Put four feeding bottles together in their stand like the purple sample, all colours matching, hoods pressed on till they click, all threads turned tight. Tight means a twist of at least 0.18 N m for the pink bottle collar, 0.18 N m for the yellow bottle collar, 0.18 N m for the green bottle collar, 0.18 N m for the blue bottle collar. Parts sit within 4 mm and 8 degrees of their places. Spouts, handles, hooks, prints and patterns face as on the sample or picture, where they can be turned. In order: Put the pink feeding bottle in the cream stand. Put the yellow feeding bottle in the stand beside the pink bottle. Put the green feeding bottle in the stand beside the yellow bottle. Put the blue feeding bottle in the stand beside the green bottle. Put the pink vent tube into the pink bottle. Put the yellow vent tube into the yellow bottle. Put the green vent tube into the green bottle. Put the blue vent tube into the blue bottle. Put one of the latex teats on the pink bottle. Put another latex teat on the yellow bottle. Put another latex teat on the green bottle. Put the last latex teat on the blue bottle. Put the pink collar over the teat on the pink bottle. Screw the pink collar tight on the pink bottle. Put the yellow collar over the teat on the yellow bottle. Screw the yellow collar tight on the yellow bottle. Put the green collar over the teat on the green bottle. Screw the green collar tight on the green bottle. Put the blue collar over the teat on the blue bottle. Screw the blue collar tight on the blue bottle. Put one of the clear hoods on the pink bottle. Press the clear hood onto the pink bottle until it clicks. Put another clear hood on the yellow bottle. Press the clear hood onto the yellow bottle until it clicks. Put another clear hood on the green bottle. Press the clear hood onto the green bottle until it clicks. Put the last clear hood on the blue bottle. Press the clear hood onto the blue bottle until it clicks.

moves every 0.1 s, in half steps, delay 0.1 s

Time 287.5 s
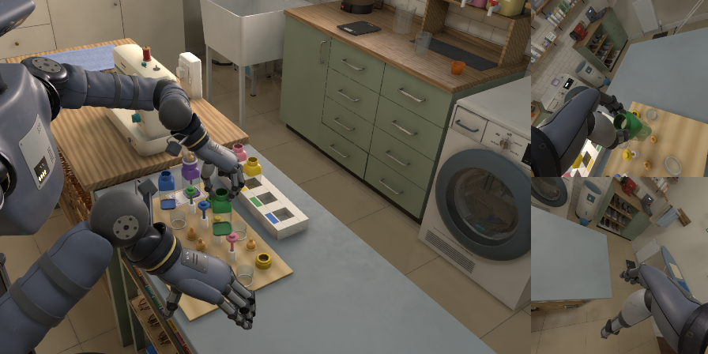C535 R482649377500600500600500506096t515488623i521606624m504606625r487607622l472604602e403641333 L481678492500600500400500508027t515477624i524436626m506435625r490459558l479460553e437653568

L538522593502488499500t501485497r500499499l500499499
L538522593502488499500
L540522592500486500500
L539522594500486500500t501484497r499499499l500499499
L539522594500488500500
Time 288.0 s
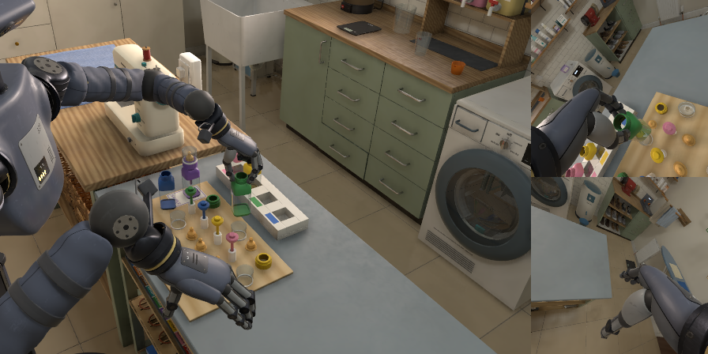C535 R482649377500600500600500506096t515488623i521606624m504606625r487607622l472604602e403641333 L492684518500600500400500496027t515477624i524436626m506435625r490458557l478459552e424652582

L539522594500488500500
L538522593502486499500
L540520592501486497500e476490520
L540522592499488498500e480488518
L536524589500488500500
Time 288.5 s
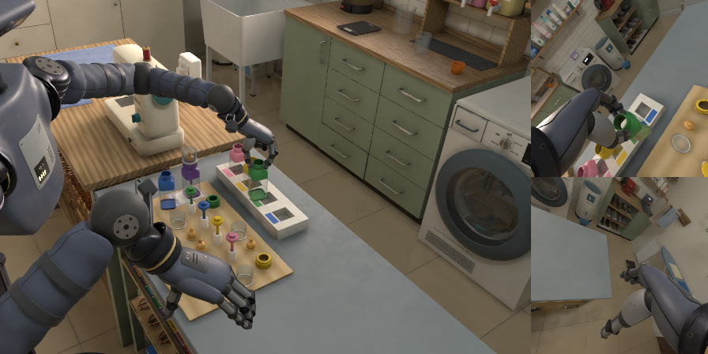C535 R482649377500600500600500506096t515488623i521606624m504606625r487607622l472604602e403641333 L503690544500600500401500484027t515477625i524436626m506435625r489458556l478458551e415651589

L529534573500488500500
L521544550500490500500
L510540526
L503528507
L500516500
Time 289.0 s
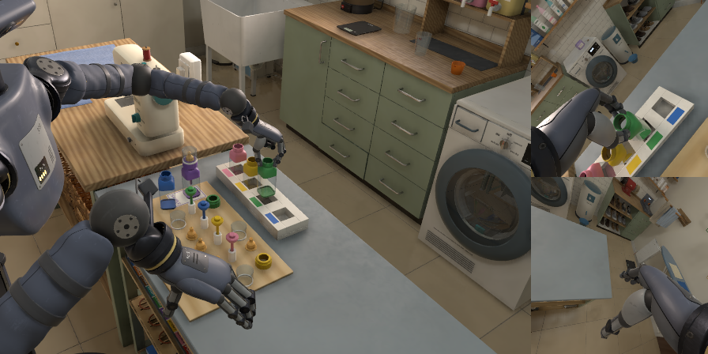C535 R483649377500600500600500506096t515488623i521606624m504606625r487607622l472604602e403641333 L509700559499600500403499476027t515477625i524436626m506435625r489458556l478458551e413652590

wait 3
L500500500
hold
hold
L501502497499492498500
L503506497499488498500
